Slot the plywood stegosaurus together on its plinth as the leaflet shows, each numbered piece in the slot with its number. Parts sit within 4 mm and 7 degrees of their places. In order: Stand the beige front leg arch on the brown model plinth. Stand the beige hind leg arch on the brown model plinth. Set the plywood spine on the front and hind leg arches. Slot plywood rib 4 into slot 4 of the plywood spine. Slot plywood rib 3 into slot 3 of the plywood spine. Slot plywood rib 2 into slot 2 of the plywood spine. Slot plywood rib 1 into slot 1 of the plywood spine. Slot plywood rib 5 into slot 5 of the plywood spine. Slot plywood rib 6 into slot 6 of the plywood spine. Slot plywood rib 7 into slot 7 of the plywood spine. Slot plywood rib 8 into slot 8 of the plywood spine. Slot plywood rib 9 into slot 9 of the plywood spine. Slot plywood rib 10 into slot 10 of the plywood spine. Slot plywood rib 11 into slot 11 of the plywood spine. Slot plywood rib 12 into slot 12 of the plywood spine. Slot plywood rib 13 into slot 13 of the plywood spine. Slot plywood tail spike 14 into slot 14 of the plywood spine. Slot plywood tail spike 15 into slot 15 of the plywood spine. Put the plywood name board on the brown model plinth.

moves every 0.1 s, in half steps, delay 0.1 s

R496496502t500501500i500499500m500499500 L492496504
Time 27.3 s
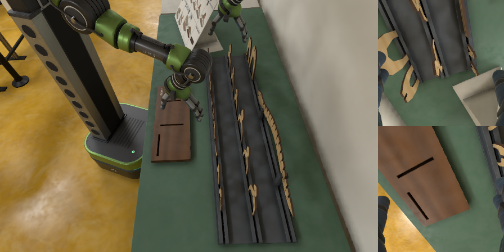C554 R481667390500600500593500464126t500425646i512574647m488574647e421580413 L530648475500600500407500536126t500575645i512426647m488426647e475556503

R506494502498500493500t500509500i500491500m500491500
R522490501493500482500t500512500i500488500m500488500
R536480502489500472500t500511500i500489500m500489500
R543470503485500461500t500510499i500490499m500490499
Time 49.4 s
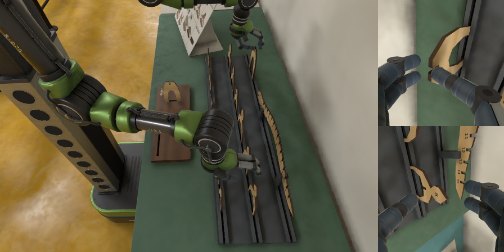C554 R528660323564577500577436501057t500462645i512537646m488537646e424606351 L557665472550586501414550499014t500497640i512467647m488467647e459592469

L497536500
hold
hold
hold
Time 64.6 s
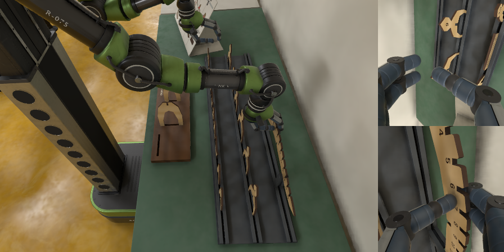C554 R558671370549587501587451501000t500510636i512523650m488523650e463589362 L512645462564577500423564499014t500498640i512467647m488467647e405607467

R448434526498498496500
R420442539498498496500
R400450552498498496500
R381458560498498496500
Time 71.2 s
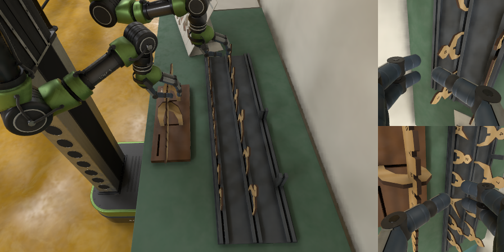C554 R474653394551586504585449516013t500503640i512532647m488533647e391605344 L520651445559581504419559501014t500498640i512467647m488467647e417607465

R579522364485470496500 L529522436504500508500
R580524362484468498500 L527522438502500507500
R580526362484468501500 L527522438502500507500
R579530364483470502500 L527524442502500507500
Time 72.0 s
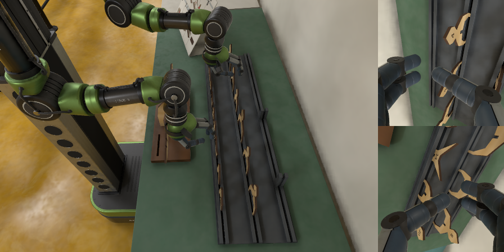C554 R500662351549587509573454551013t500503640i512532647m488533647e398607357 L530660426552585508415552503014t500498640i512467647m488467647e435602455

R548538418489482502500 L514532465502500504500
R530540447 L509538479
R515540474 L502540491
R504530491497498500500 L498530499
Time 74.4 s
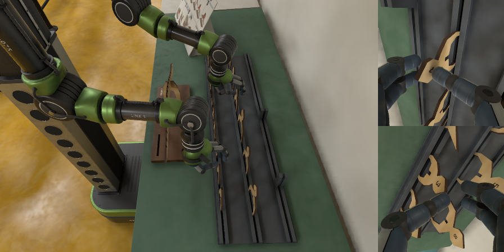C554 R509672337546588509568458561013t500503640i512532647m488533647e409607356 L532679420550586508414550503014t500498640i512467647m488467647e444598450

hold
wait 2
Lt500492494i500510501m500510501
Li500507502m500507502
Li500507502m500507502
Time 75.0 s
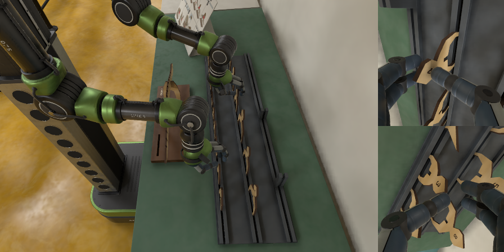C554 R509672337546588509568458561013t500503640i512532647m488533647e409607356 L532679420550586508414550503007t500495637i512471647m488471647e444598450

Lt500497498i500509501m500509501
Lt500498499i500511499m500511499
Lt500497499i500512499m500512499
Lt500496498i500513498m500513498
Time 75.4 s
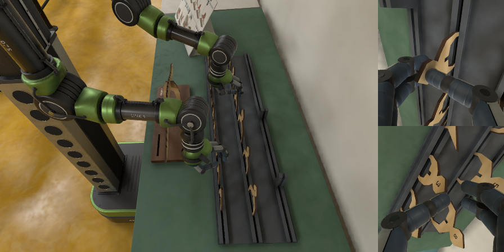C554 R509672337546588509568458561013t500503640i512532647m488533647e409607356 L532679420551586508414550503000t500491635i512477649m488477649e444598450

Lt500495497m500513497
L499500502499500502500t500493496i500512497
Lt500491494
Lt500490493
hold
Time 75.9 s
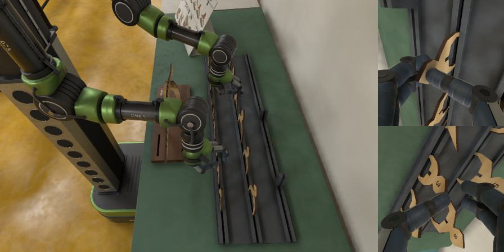C554 R508672337546588509568458561013t500503640i512532647m488533647e409607356 L532679420550586508414550503000t500491635i512478650m488478650e444598450

hold
L497488500
L497472500
L499450502
L493432502500502500500
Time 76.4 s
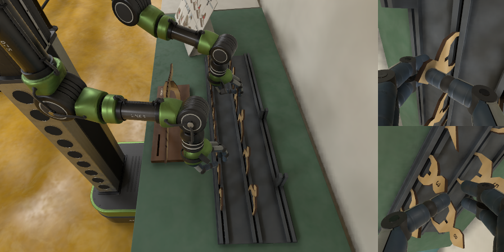C554 R509672337546588509568458561013t500503640i512532647m488533647e409607356 L532677420550586508413550503000t500491635i512478650m488478650e443599451

L472422511500518497500
L443418522499536494500
L413416534500554493500
L392414543499566492500
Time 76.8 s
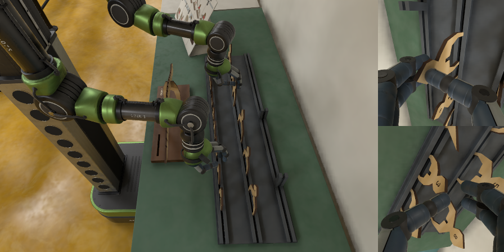C554 R509672337546588509568458561013t500503640i512532647m488533647e409607356 L529666421551586503414551510000t500490635i512478650m488478650e437602454

L375416548499572492500
L367418549499574492500
L361422550502574491500
L358426548500574493500
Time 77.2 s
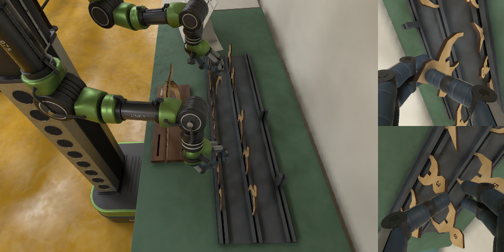C554 R508672337546588509568458561013t500503640i512532647m488533647e409607356 L510652428553583482427555541000t500490635i512478650m488478650e415607464

L359430546502574494500
L363436541501574496500
L372448533503576500500
L385464523505576504500
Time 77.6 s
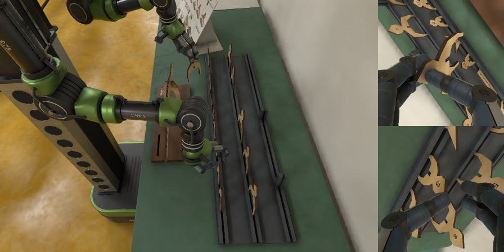C554 R508672337546588509568458561013t500503640i512532647m488533647e410607356 L487641434544581461452557567000t500490635i512478650m488478650e393606472

L408488508508574509500
L431514495511572508500
L458544483512564507500
L478566476510554503500
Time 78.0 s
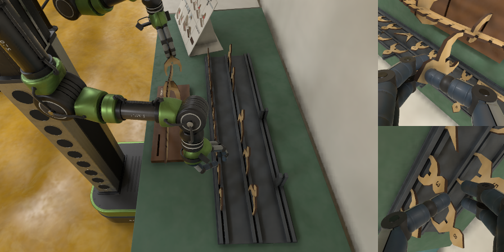C554 R508672337546588509568458561013t500503640i512532647m488533647e410607356 L470637436522584450483554583000t500490635i512478650m488478650e382604475

L490568480507534500500
L496558489503518500500
L495536496
L496518499
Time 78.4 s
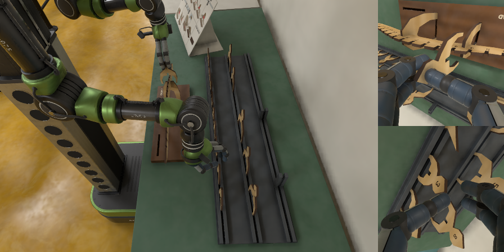C554 R509672337546588509568458561013t500503640i512532647m488533647e410607356 L468648433508586450503549587000t500490635i512478650m488478650e383604477

hold
hold
hold
hold
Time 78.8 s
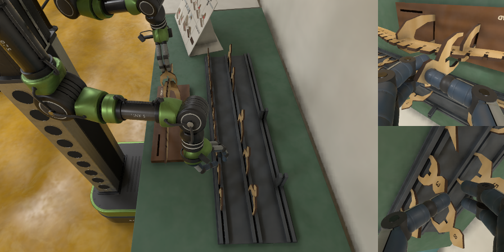C554 R509672337546588509568458561013t500503640i512532647m488533647e410607356 L467650433508586450503550587000t500490635i512478650m488478650e383604477

R497502500 L500502500
R497506500 L500506500497500500500
R499510502 L501510498493500500500
R499512502501502498500 L500512500492500501500
R499514502 L498512499
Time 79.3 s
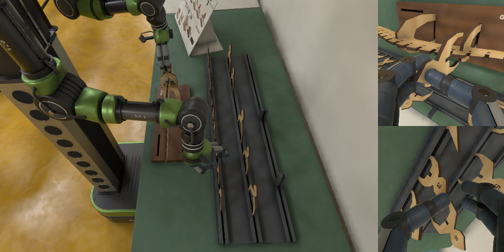C554 R509673338546588509568458561013t500503640i512532647m488533647e410607356 L468652433508585448503552585000t500490635i512478650m488478650e382604476

R497514500 L497512500
R497514500 L497512500
R497514500 L497512500
R498514499 L497510500
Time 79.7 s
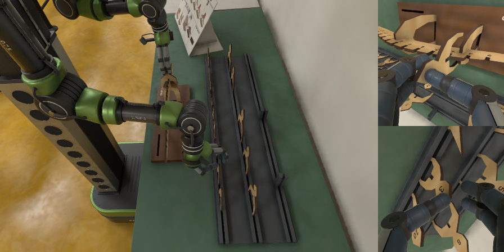C554 R509676338547588509568458560013t500503640i512532647m488533647e410607356 L468653433507584447503553585000t500490635i512478650m488478650e382603476

R498514499 L497510500
R498512499 L497510500
R497514500 L497512500
R499514502 L497512500
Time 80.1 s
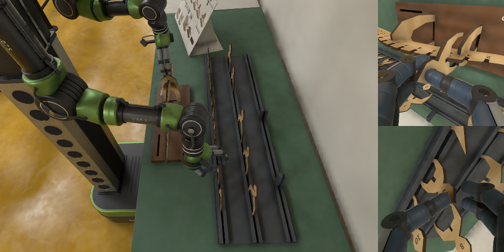C554 R509678337547588509568458560013t500503640i512532647m488533647e410607356 L468655433508584447503553585000t500490635i512478650m488478650e382603476

R499514502 L498512499
R499512502 L500510500
R497514500 L500510500
R497514500 L499510502
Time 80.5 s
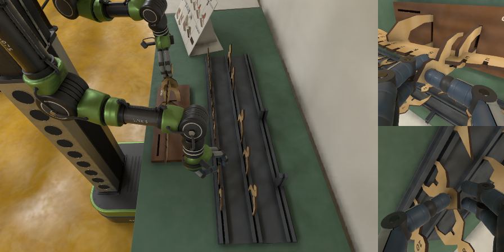C554 R509681338547588509568458560013t500503640i512532647m488533647e411607356 L468657432508584447503553585000t500490635i512478650m488478650e382603476

L497508500
hold
hold
R497500500
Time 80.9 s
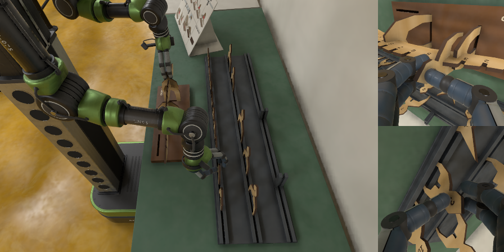C554 R509682338547588509568458560013t500503640i512532647m488533647e411607356 L468659432508584447503553585000t500490634i512477650m488477650e382603476

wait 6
Lt500511507i500493500m500493500
Lt500520511i500489500m500489500
Lt500521511i500489500m500489500
Lt500515507i500493499m500492499
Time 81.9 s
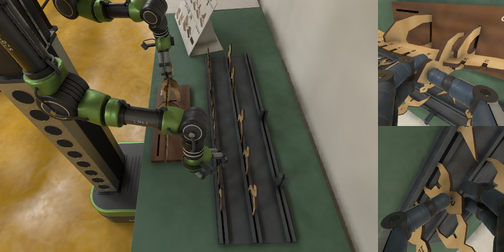C554 R509682338547588509568458560013t500503640i512532647m488533647e411607356 L468659432508584447503553585013t500501642i512471650m488471650e382603476

Lt500498499i500500498m500500498
Lt500491496
Li500503498m500503498
Lt500494497i500502498m500502498
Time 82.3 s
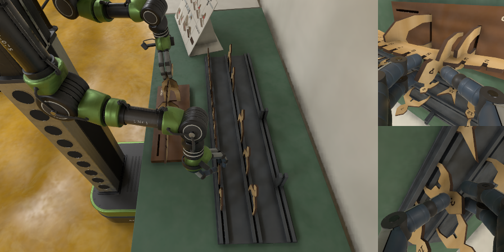C554 R509682338547588509568458560013t500503640i512532647m488533647e411607356 L468659432508584447503553585020t500506644i512469649m488469649e382603476

Lt500497498
Lt500498499i500500499
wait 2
Rt500508494m500491501
Rm500493502
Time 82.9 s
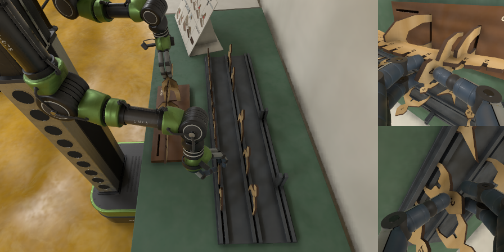C554 R509682338547588509568458560013t500503639i512532647m488533647e411607356 L468659432508584447503553585011t500499640i512471647m488471647e382603476

Rt500507495m500493502
Rm500492501
Rm500490500
Rm500489499
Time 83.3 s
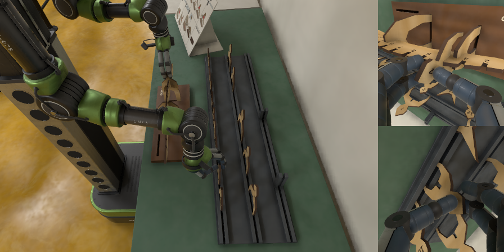C554 R509682338547588509568458560001t500510634i512532647m488523649e411607356 L468659432508584447503553585011t500499640i512471647m488471647e382603476

Rm500489499
Rm500488498
Rt500502499
Rt500503499
Rt500505498
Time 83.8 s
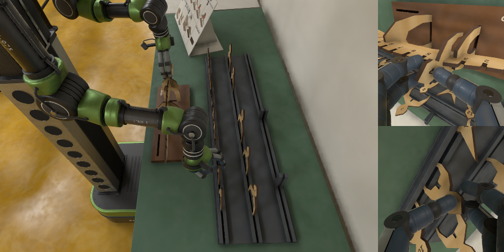C554 R509682338547588509568458560000t500509635i512532647m488521650e411607356 L468659432508584447503553585011t500499640i512471647m488471647e382603476

hold
R498500499
hold
R498494499 L499492502
R497480500 L499476502
R497460500 L499456502
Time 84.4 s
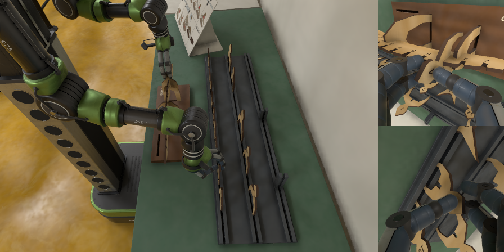C554 R508682337547588509568458560000t500510635i512532647m488521650e411607356 L468659432508584447503553585011t500499640i512471647m488471647e382603476

R499442502 L499436502
R487428507501502498500 L498432509500498500500
R464422520504510501500 L499442522500490500500
R440420542510518500500 L502460537500482500500
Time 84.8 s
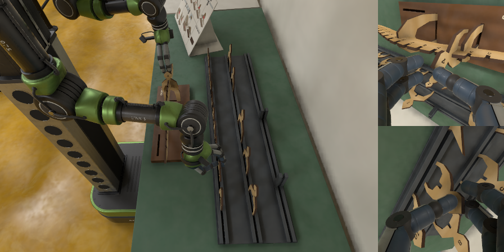C554 R508674338547588509568457560000t500510635i512532647m488521650e409607356 L468650433508584447503553585011t500499640i512471647m488471647e382604476

R425422566516528499500 L504476551499472502500
R418424588521534496500 L505490562500466503500
R416426607525540494500 L508502569500462503500
R416430620528544493500 L509510574500458503500
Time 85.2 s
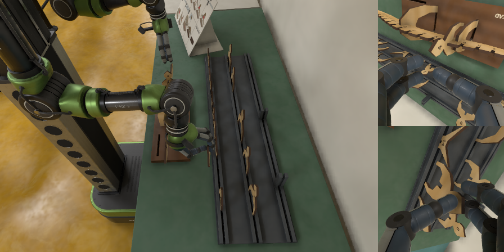C554 R498661347549587509575453547000t500510635i512532647m488521650e398607358 L469645440514584448491553584011t500499640i512471647m488471647e380603473

R420434628528546493500 L511516578499456502500
R424436633529548495500 L511520581499454502500
R427438638528550496500 L511522584500452503500
R430438641528552499500 L512526587500452503500
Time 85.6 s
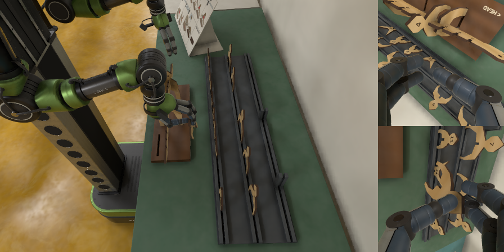C554 R485650367555583507581445519000t500510635i512532647m488521650e384604353 L471647453525584452470554579011t500499640i512471647m488471647e377602468

R432438642528554503500 L513528588500450503500
R435440644527554508500 L513528588500450503500
R437442645524554511500 L512530590500450503500
R440446648522554514500 L512530590500450503500
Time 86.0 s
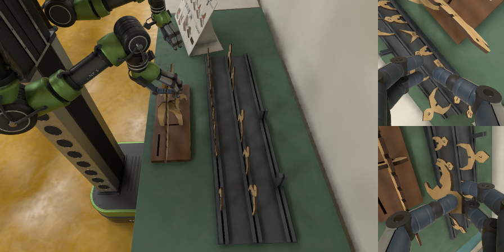C554 R474639390556583502582444486000t500510635i512532647m488521650e385604343 L473651468536584460449554567011t500499640i512471647m488471647e378603461

R443452648517554518500 L514530591500450503500
R448462647511554521500 L513530588500450503500
R456476643505554524500 L513530588500450503500
R472496632498552526500 L513530585499450504500
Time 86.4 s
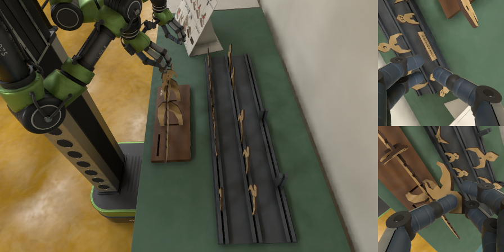C554 R464631413549587493577454456000t500510635i512532647m488521650e400607348 L476657483545585471431553549011t500499640i512471647m488471647e384604457

R489518617489550527500 L513530585499452504500
R503542598483546529500 L512528583500454503500
R519564577474542531500 L511526578500454503500
R529580557471538528500 L510524573500456503500
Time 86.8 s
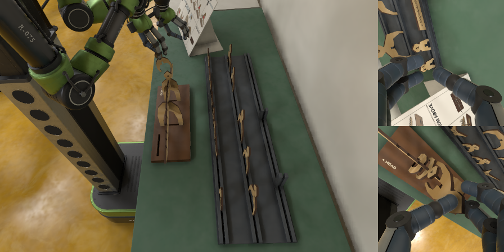C554 R461635434528592474566461436000t500510635i512532647m488521650e416606371 L479662499549586485418552525011t500499640i512471647m488471647e393606458

R534588538471532525500 L509522567500460503500
R529582522478524519500 L509520560500466503500
R516568505 L508518549500470503500
R505548496496506505500 L505512536502478501500
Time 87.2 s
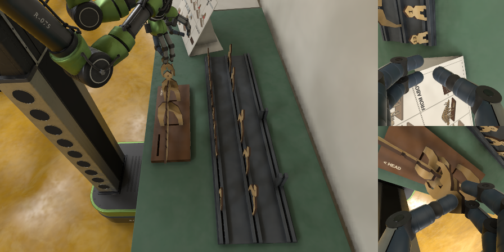C554 R466649441509589455560459431000t500510635i512532647m488521650e424602382 L481666511550587496414550506011t500499640i512471647m488471647e399607461

hold
R498510496
L497498500500498500500
hold
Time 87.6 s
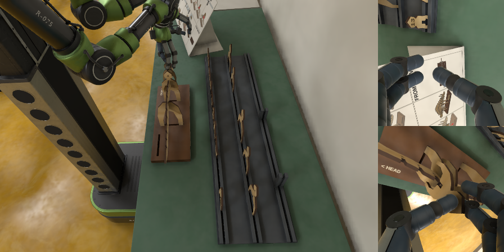C554 R467653440507589455559459430000t500511635i512532647m488521650e424602382 L481668515550587500413550500011t500499640i512471647m488471647e400607462

hold
hold
hold
L498498496
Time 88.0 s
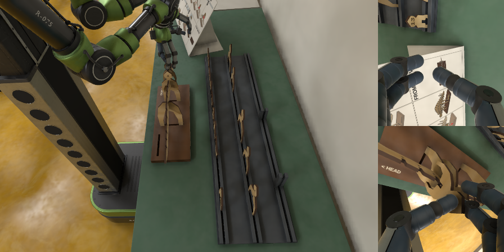C554 R467654440507589455559460430000t500511635i512532647m488521650e424602382 L481668515550587500413550499011t500499640i512471647m488471647e400607462

hold
L498498496
L498498496
hold
hold
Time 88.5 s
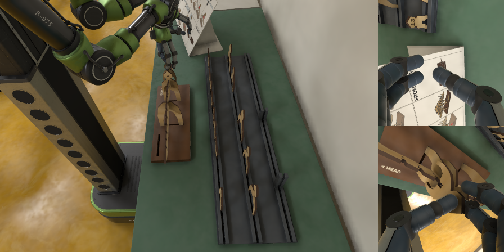C554 R467654440507589455559460430000t500511635i512532647m488521650e424602382 L481668514550587500413550500011t500499640i512471647m488471647e400607462

hold
R498502496
R496506495504498501500
R496510495
R496512495
R498514496503500502500
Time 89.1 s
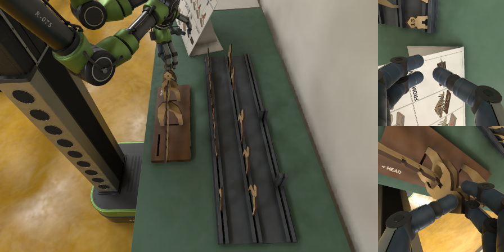C554 R467655440507590456560461430000t500511635i512532647m488521650e424603381 L481668514550587500413550500011t500499640i512471647m488471647e400607462

R498514496502500501500
R497514498
R497514498
R498514499
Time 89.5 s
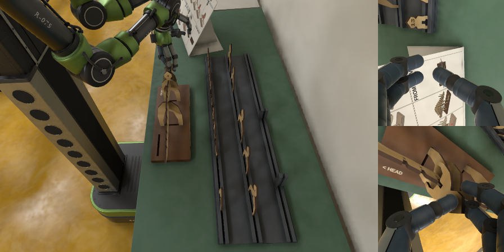C554 R467657440507590457560462430000t500511635i512532647m488521650e424603381 L481668514550587500413550500011t500499640i512471647m488471647e400607462

R498514499
R498514499
R498514499
R497514498
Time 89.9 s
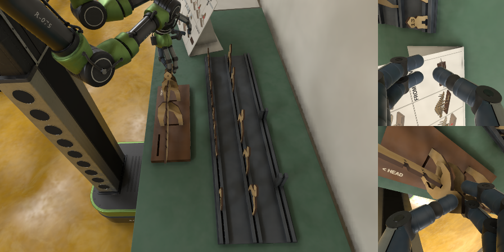C554 R467659440507590457560462430000t500511635i512532647m488521650e424603381 L481668514550587500413550499011t500499640i512471647m488471647e400607462

R497512498
R497508498
hold
hold
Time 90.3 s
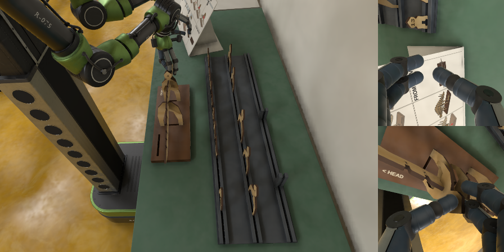C554 R466662440507590457560462430000t500511635i512532647m488521650e424603381 L481668514550587500413550500011t500499640i512471647m488471647e400607462

R500500497
hold
hold
hold
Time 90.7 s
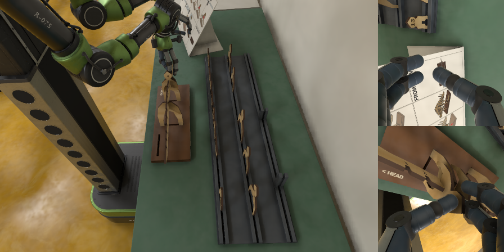C554 R467662440507590457560462430000t500511635i512532647m488521650e424603380 L481668514550587500413550500011t500499640i512471647m488471647e400607462

Rt500493505m500506500
Rt500487508m500511500
Rt500481511m500511500
Rt500489506m500508499
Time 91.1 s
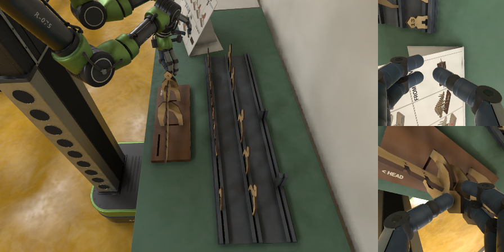C554 R467662440507590457560462430010t500503640i512532647m488527650e424603381 L481668514550587500413550499011t500499640i512471647m488471647e400607462

Rt500499500m500501498
Rt500506496m500498498
Rm500498498
hold
